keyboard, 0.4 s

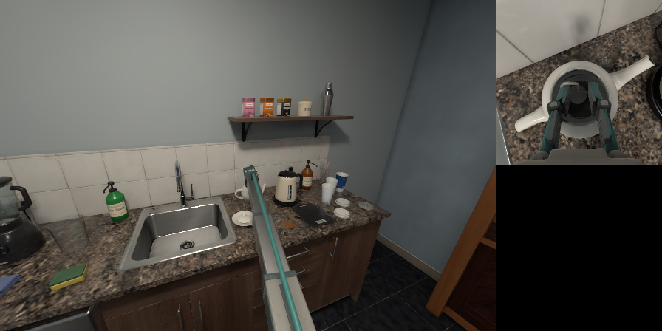R 17 544 1128, 4 74 68, 100 0 -6, 28. Base. Camera 659, 0 32 95, 100 0 0

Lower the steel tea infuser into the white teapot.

> a2 r52 s44 z37
